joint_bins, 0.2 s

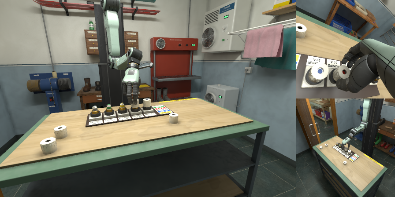R joints -13 -4 108 -24 -75 41, 535 40 95, 0 -1 -100, 89 -46 0, 47, tips 20 23 149, 31 89 150, 8 90 150, -13 49 80. Torso joints 835. Base. Camera 1236 -121 300, -91 31 -27, 32 95 -2

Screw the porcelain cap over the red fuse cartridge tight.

144 124 133 163 145 68 104 128 128 128 128 128 128 128 128 128 128 128 128 128 128 128 128
